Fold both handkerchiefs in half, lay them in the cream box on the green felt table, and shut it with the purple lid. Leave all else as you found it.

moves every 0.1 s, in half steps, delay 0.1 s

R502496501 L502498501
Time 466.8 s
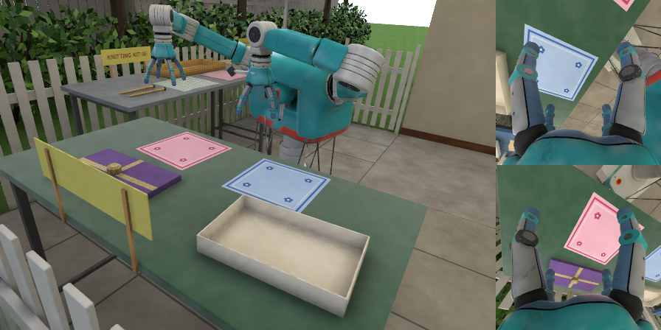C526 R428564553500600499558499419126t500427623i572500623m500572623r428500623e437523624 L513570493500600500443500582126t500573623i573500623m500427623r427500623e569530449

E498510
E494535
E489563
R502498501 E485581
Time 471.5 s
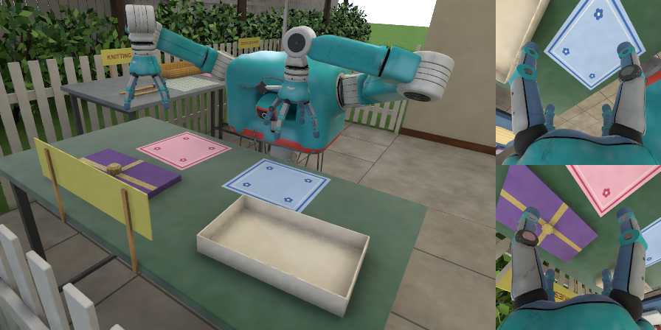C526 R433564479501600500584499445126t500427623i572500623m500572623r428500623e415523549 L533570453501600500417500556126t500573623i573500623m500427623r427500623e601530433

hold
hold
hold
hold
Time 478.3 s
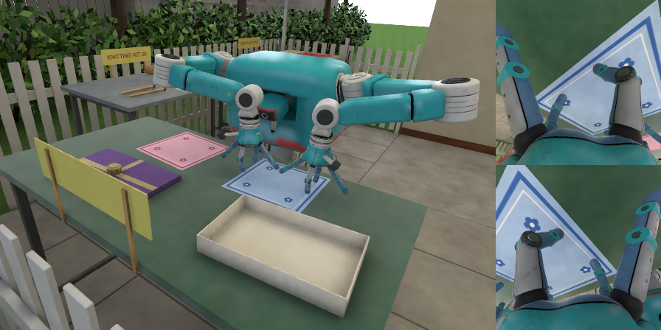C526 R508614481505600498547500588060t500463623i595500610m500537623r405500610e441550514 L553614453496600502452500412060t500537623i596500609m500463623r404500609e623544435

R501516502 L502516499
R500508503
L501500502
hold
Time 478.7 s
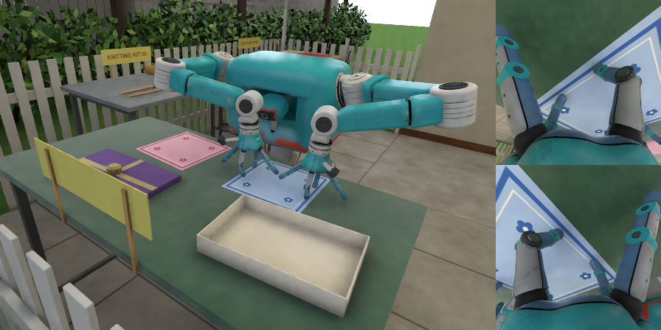C526 R508617481505600498547500588060t500463623i595500610m500537623r405500610e441552514 L553617452496600502452500412060t500537623i596500609m500463623r404500609e623546434

hold
Lm500500501
hold
L500500500
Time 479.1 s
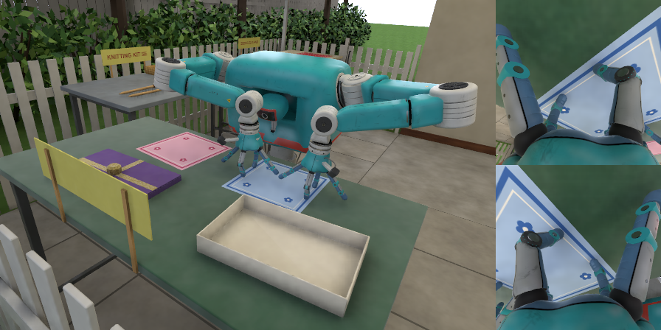C526 R508617481505600498547500588060t500463623i595500610m500537623r405500610e441552514 L553617452496600502452500412060t500537623i596500609m500464623r404500609e623546434

hold
hold
R502500499
L501502502
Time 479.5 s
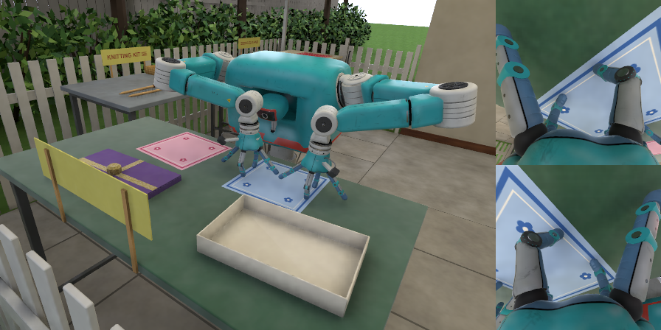C526 R508617481505600498547500588060t500463623i595500610m500537623r405500610e441552514 L553617452496600502452500412060t500537623i596500609m500463623r404500609e623546434

R501500502
Lm500499500
hold
hold
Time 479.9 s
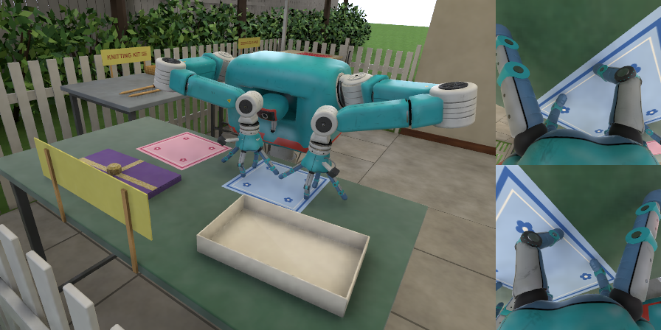C526 R509618481505600498547500588059t500463623i595500610m500536623r405500610e441552514 L553617452496600502452500412060t500537623i596500609m500463623r404500609e623546434

R500500500
Rm500501500 Lm500499501
hold
hold
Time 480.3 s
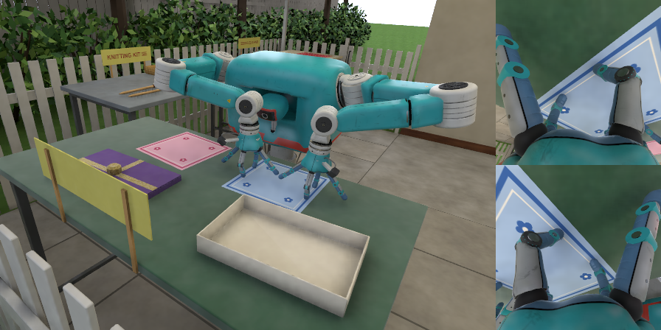C526 R509618481505600498547500588060t500463623i595500610m500537623r405500610e441552514 L553617452496600502452500412060t500537623i596500609m500463623r404500609e623546434

Rt500505500m500495500 Lt500495500m500504500
R501500502 Lm500505500
Rt500505500 Lt500495500
Rt500505500m500495500 Lt500495500
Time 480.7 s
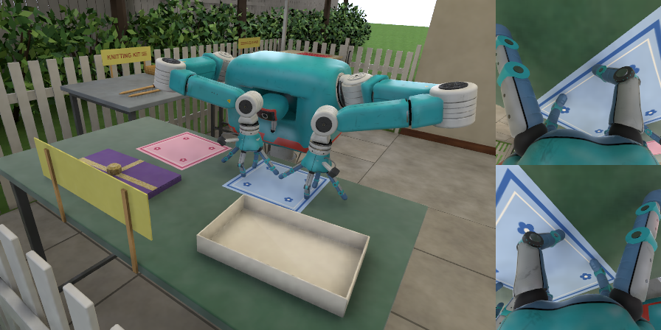C526 R509618481505600498547500588054t500467623i595500610m500535623r405500610e441552514 L553617452496600502452500412056t500534623i596500609m500465623r404500609e623546434

Rt500505500m500495500 L500502500t500495500m500505500
Rt500505500 Lt500495500
Rt500505500m500495500 Lt500494500m500505500
Rt500505500m500495500 Lt500494500
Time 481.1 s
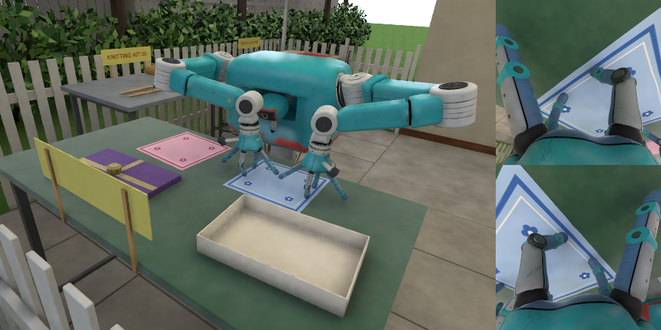C526 R509618481505600498547500588046t500472623i595500610m500532623r405500610e441552514 L553617452496600502452500412049t500530623i596500609m500467623r404500609e623546434

Rt500505500m500495500 Lt500494500m500505500
Rt500506500m500495500 Lt500499499m500505500
Rt500506500m500495500 L502504503m500505500
Rt500506500m500495500 Lm500505500
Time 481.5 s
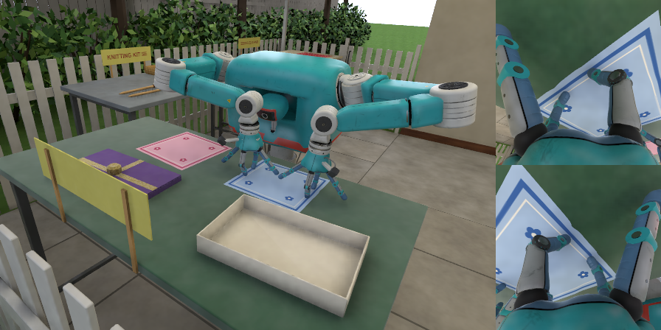C526 R509618481505600498547500588037t500477624i595500610m500528623r405500610e441552514 L552617452496600502452499412042t500527623i596500609m500472623r404500609e623546434

Rt500506500m500495500
Rt500506499m500495500 Lm500504500
Rt500506499m500495500 Lt500501500m500505500
Rt500506500m500495500 Lm500502500
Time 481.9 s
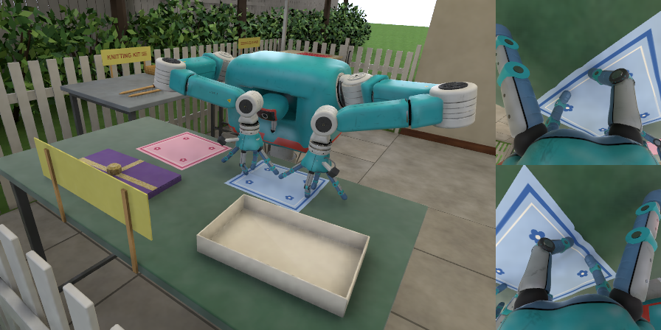C526 R509618481505600497547500588026t500483623i595500610m500523623r405500610e442552514 L553617452496600502452500412041t500528623i596500609m500474623r404500609e623546434

Rt500505500m500495500 Lt500495499m500507498
R499502498t500505500m500494500 Lt500489496i497500503m500514494r503500503
Rt500506500m500494500 Lt500486495i494500505m500519492r506500505
Rt500506500m500499500 Lt500488496i494500505m500515493r506500505
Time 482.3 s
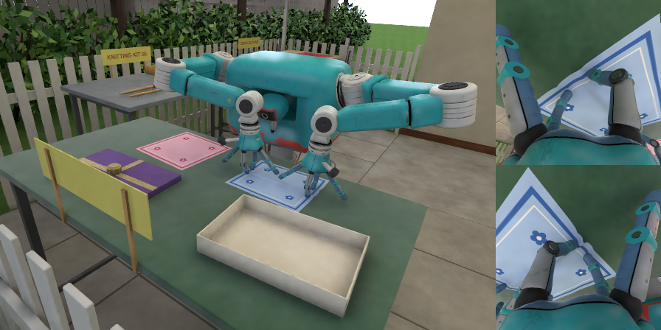C526 R509618481505600498547500588016t500490623i595500610m500519624r405500610e441552514 L553618452496600502452500412025t500522621i595500610m500483620r405500610e623546434

Rt500506500 Lt500493498i494500504m500510496r506500504
Rt500506499 Lt500504505i505500496m500493507r495500496
Rt500506499 Lt500505505m500491508
Rt500506500 Lt500502504m500494506
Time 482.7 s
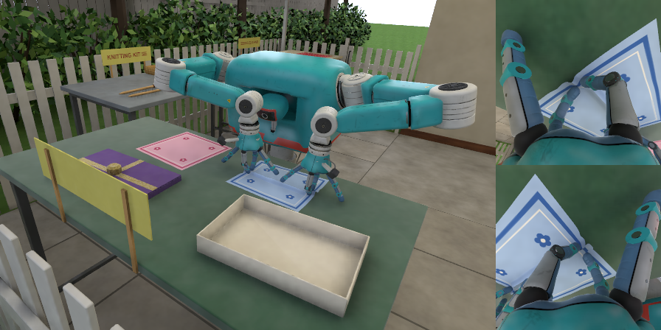C526 R509618481505600498547500588009t500497623i595500610m500519623r405500610e441552514 L553618452496600502452500412011t500515620i592500612m500490619r408500612e623546434

Rt500504497i501500499m500492497r499500499 Lt500498502m500500502
Rt500509494i498500502m500484493r502500502 Lt500496502m500502502
Rt500512491i495500504m500478489r505500504 Lt500496501m500503501
Rt500509493i493500505m500484491r507500505 Lt500496500m500504500
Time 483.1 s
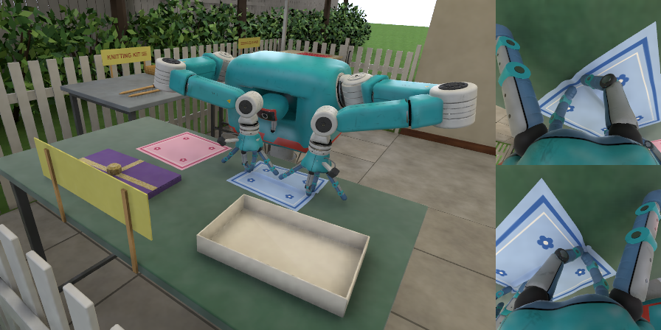C526 R508618481505600498547500588000t500503621i594500611m500512621r406500611e441552514 L553617452496600502452500412012t500513623i595500609m500488623r405500609e623546434

Ri494500505r506500505 Lt500495500m500505500
Rt500509494i494500504r506500504 Lt500495500m500505500
Ri494500504r506500504 Lt500495500m500505500
Lt500495500m500505500
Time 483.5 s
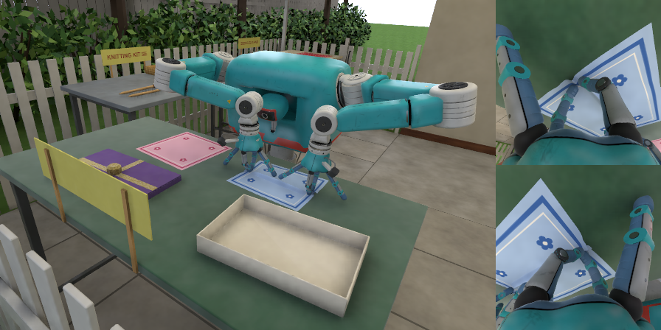C526 R509618481505600498547500588000t500503620i586500616m500511621r414500616e442552514 L552617452496600502452500412002t500508623i595500609m500492623r405500609e623546434

Ri495500503r505500503 Lt500495500m500506502
Lt500497498m500504498
Ri497500502r503500502 Lt500489494i499500501m500514492r501500501
Ri498500501r502500501 Lt500483490i496500503m500520486r504500503
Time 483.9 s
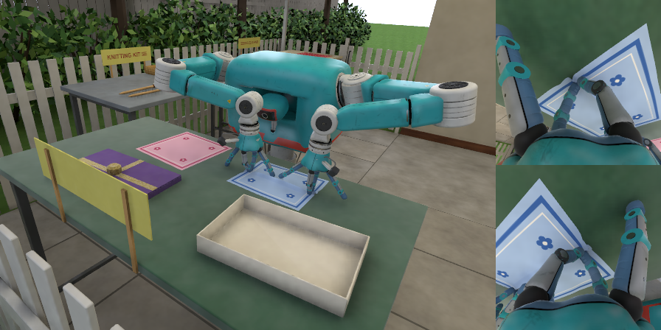C526 R509618481505600498547500588000t500503621i581500619m500511621r419500620e442552514 L553617452496600502452500412000t500507625i595500609m500495625r405500609e623546434

Lt500482489i494500505m500523484r506500505
Ri499500500 Li494500504r506500504
Ri498500501r501500500 Li495500504r505500504
Ri497500501 Li494500504r506500504
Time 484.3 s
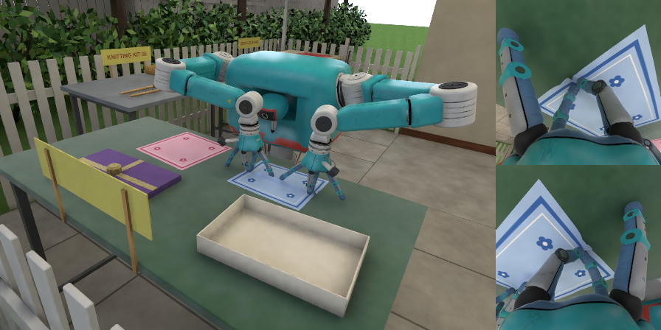C526 R509618481505600498547500588000t500503621i580500620m500511621r421500620e442552514 L553617452496600502452500412000t500506624i589500614m500494624r411500614e623546434

Rr502500501 Li494500504r506500504
Ri497500501r503500501
Ri496500502 Li495500503r505500503
Li496500502r504500502
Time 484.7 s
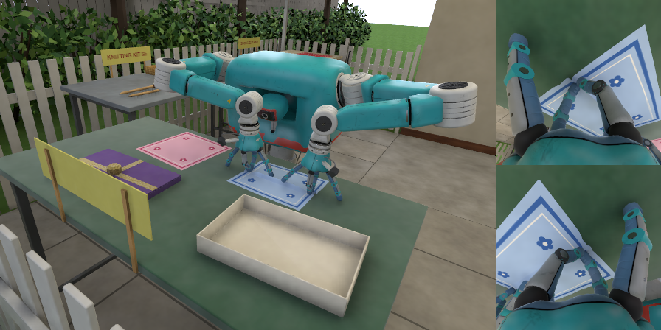C526 R508618481505600498547500588000t500503621i579500620m500511621r423500621e442552514 L553617452496600502452500412000t500506624i584500618m500494624r416500618e623546434

Li496500502r504500502
hold
R502500499 Li497500501r503500501
Li497500501r503500501
Li497500501r503500501
Li498500501r502500501
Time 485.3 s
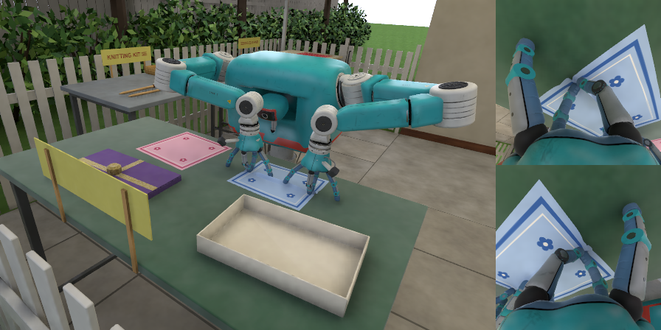C526 R509618481504600498547500588000t500503621i579500621m500511621r425500622e442552514 L553617452496600502452500412000t500506624i576500621m500494624r424500621e623546434

R500496500 L501502502
R499482496 L500490500
R498468494 L500474500
R498464494 L500464500
R498468494 L500466503
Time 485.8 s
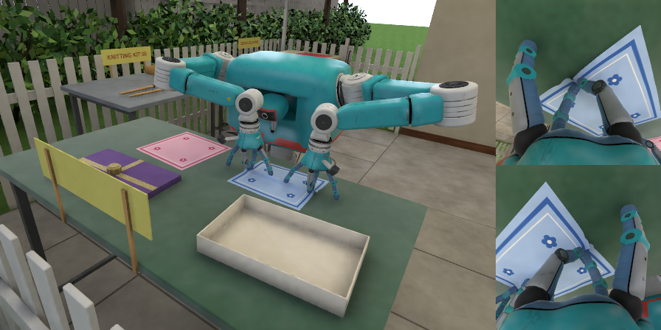C526 R508614480505600498547500588000t500503621i576500622m500511621r425500622e441549514 L552614452496600502452500412000t500506624i576500622m500494624r424500622e623544435

R499480496t500498503i520500487m500500503r479500487 L500478503
R499490498 L500490500
Ri517500488m500498502
R501496502t500497500m500495500 L501496502
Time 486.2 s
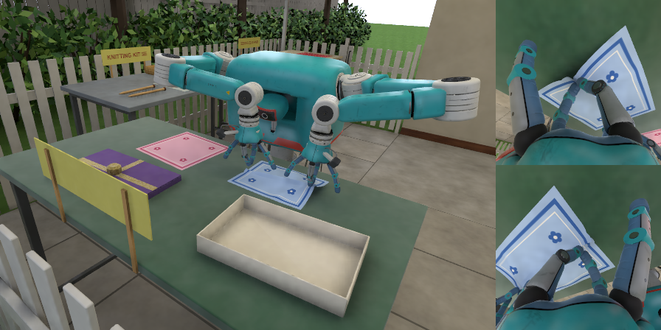C526 R508611479505600498547500588000t500500624i592500612m500512624r407500612e441548514 L552610452496600502452500412000t500506624i576500622m500494624r424500622e623542435

Rt500497499m500493499
Rm500493499
Rm500493499
Rt500505497i499500501m500493496
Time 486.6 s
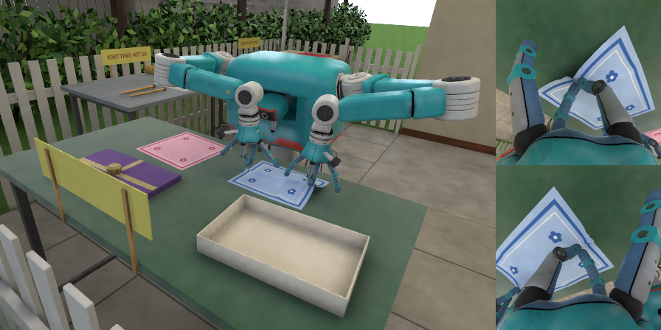C526 R508610479505600498547500588000t500496624i596500608m500508624r404500609e441548514 L552610452496600502452500412000t500506624i576500622m500494624r424500622e623542435

Rt500505497i496500504m500495496r502500502
Ri495500504r504500503
Ri495500504m500495497r504500503
Rt500504498r503500502
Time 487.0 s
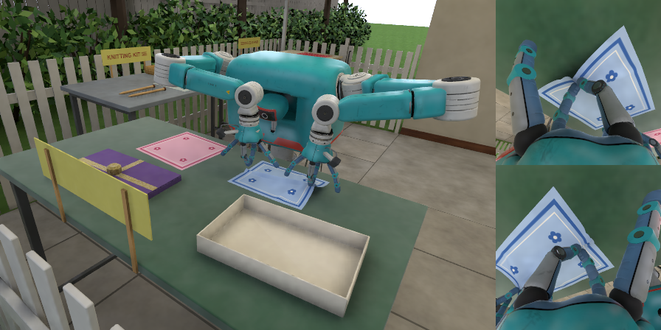C526 R508610479505600498547500588000t500497623i592500612m500507623r407500611e441548514 L552610452496600502452500412000t500506624i576500622m500494624r424500622e623542435

Ri496500503r505500503
Rt500503498i496500503m500495497r505500504 L500500500
R501500502r504500503
hold
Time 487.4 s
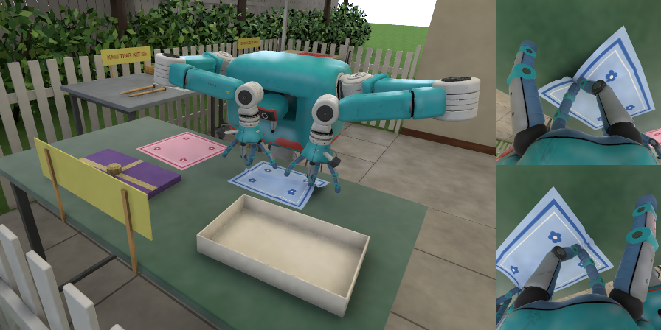C526 R508611479505600498547500588000t500497623i588500615m500507623r412500615e441548514 L552610452496600502452500412000t500506624i576500622m500494624r424500622e623543435

Ri498500501
hold
Rm500496498
hold
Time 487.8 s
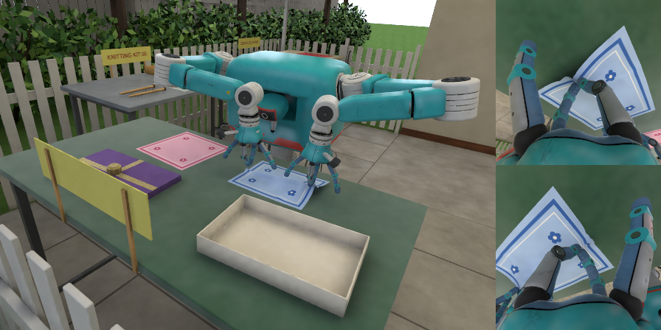C526 R508611479505600498547500588000t500497623i586500616m500507623r413500616e442548514 L552610452496600502452500412000t500506624i576500622m500494624r424500622e623543435

hold
hold
hold
Rt500502499
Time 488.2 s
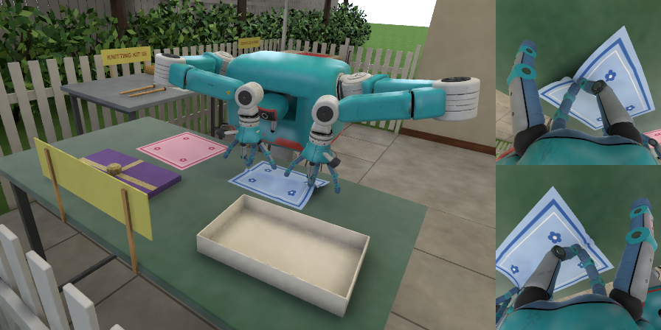C526 R508611479505600498547500588000t500497623i586500616m500507623r413500616e442548514 L552610452496600502452500412000t500506624i576500622m500494624r424500622e623543435

hold
Rt500502498
hold
hold
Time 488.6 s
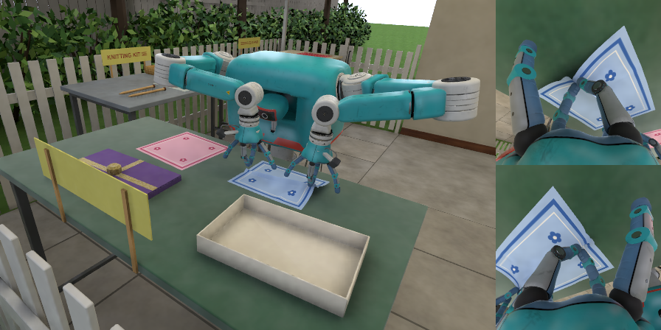C526 R508611479505600498547500588000t500497622i586500616m500507623r413500616e442548514 L552610452496600502452500412000t500506624i576500622m500494624r424500622e623543435

hold
hold
hold
hold
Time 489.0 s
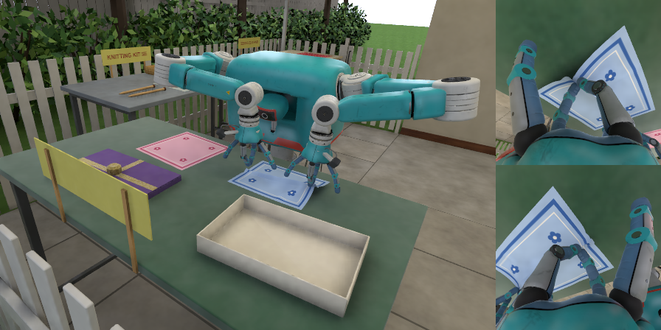C526 R508611479505600498547500588000t500497622i586500616m500507623r413500616e441548514 L552610452496600502452500412000t500506624i576500622m500494624r424500622e623543435

hold
hold
hold
hold
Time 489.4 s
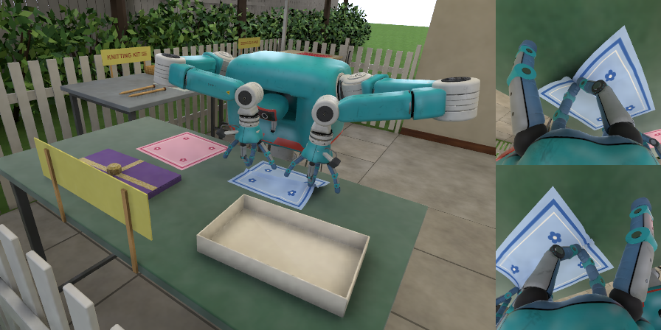C526 R508611479505600498547500588000t500497622i586500616m500507623r413500616e441548514 L552610452496600502452500412000t500506624i576500622m500494624r424500622e623543435

hold
hold
hold
hold
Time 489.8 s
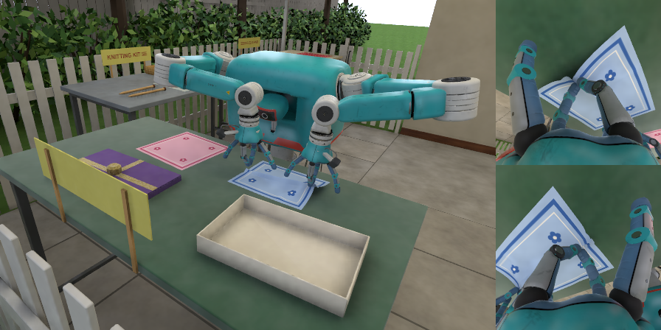C526 R508611479505600498547500588000t500497622i586500616m500507623r413500616e441548514 L552610452496600502452500412000t500506624i576500622m500494624r424500622e623543435

hold
hold
hold
hold
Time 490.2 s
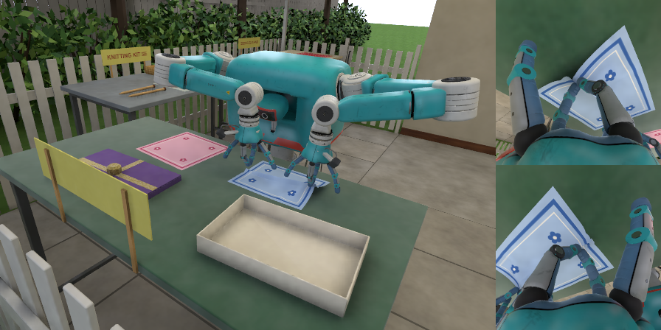C526 R508611479505600498547500588000t500497622i586500616m500507623r413500616e441548514 L552610452496600502452500412000t500506624i576500622m500494624r424500622e623543435

hold
hold
hold
hold
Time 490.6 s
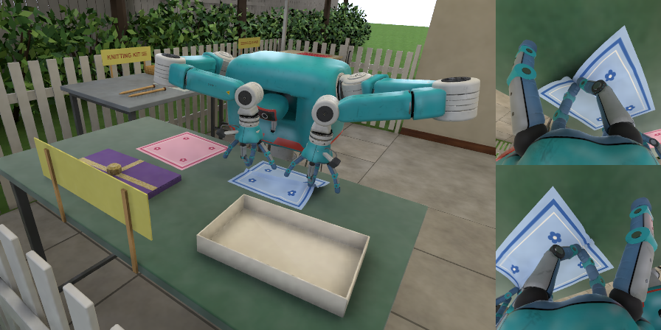C526 R508611479505600498547500588000t500497622i586500616m500507623r413500616e441548514 L552610452496600502452500412000t500506624i576500622m500494624r424500622e623543435

Rm500497498
hold
hold
hold
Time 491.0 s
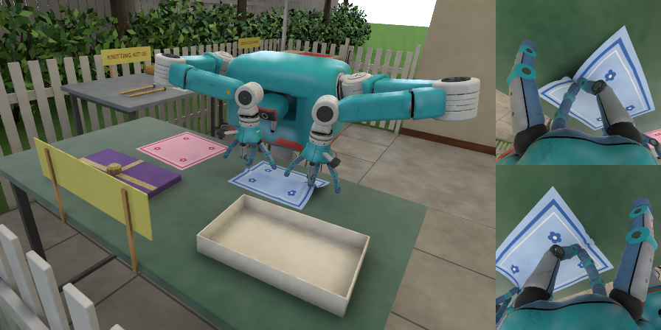C526 R508611479505600498547500588000t500497622i586500616m500507622r413500616e441548514 L552610452496600502452500412000t500506624i576500622m500494624r424500622e623543435

hold
hold
hold
hold
